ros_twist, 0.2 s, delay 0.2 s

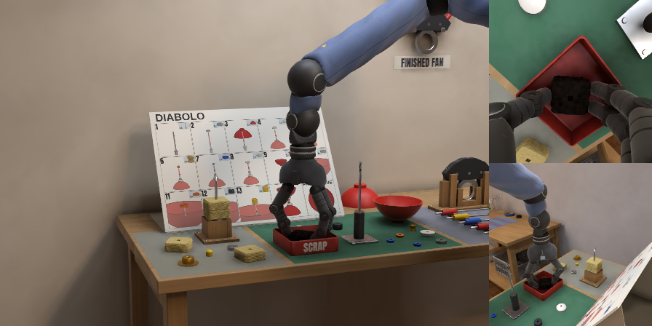R 746 -73 36, 0 0 -100, -97 -22 0, 52, tips 0 -38 176, 15 36 178, -15 36 178. Camera -181 1271 487, 62 -76 -17, -77 -63 -1

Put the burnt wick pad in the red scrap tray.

twist: {linear: {x: 0.000, y: -0.001, z: -0.002}, angular: {x: 0.00, y: 0.00, z: 0.00}}
gripper: {position: 0.037}
thumb: {thumb_x: 0.000, thumb_y: -0.039, thumb_z: 0.008}
index: {index_x: 0.000, index_y: 0.029, index_z: 0.006}
middle: {middle_x: 0.000, middle_y: 0.023, middle_z: 0.006}
